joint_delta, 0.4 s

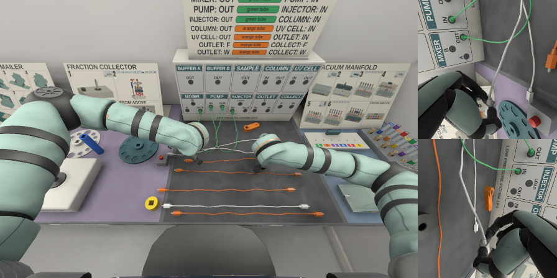R joints 50 54 -59 128 64 -136 85, 449 -258 933, 13 -72 -68, 96 27 -10, 4, tips 15 27 91, 17 48 92, 6 38 53. L joints 90 39 -91 117 100 -139 120, 446 145 961, 3 72 -69, -97 19 15, 3, tips 15 -27 91, 15 -48 92, 5 -37 53. Torso joints 269. Base. Head 0 46. Camera 124 -1 1390, 62 0 -78, 0 -100 0

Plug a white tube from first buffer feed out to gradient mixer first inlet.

R581440459511443557379496t501508496i500493496m500500500 L489582623569450535268497t501484491i503515491m500500500 T499 B500500500
